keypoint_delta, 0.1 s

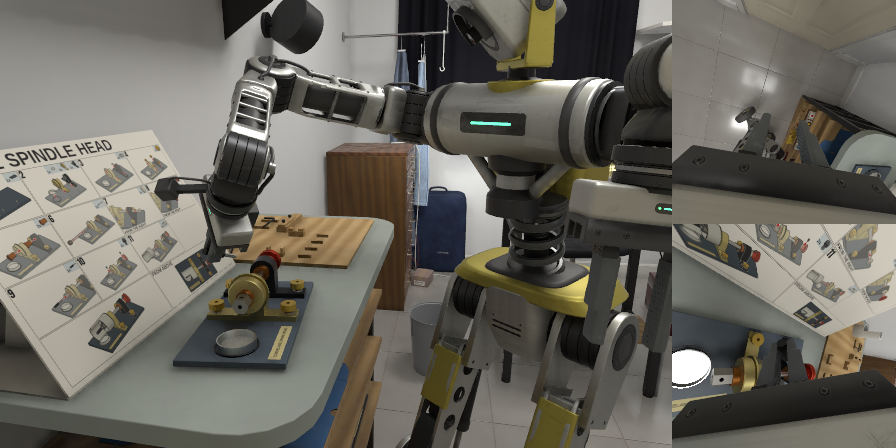R -200 238 738, -38 76 53, -33 -65 68, 10. L 238 198 372, -12 99 -9, -99 -11 12, 37. Base. Camera 1229, -1 26 97, 100 2 0

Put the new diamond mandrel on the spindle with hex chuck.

R503487461522504503518521483 L500500500501501499501501499 B500500500
